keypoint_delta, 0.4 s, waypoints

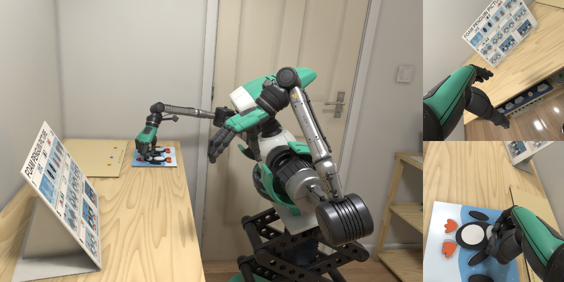R -237 543 1457, 4 100 8, -38 9 -92, 4, tips 17 33 106, 18 61 107, 7 43 74, -10 40 66, -21 39 60. L 80 289 822, -1 100 0, 99 1 13, 96, tips 15 12 123, 21 -106 124, 4 -106 125, -13 -107 122, -28 -104 102. Base. Camera 561, 2 29 96, 100 -7 0

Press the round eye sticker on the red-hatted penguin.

R500505500503500505500501497t500500500i499501501m500500500r500500500l500500500 L498499501503500501503502499 B500500500
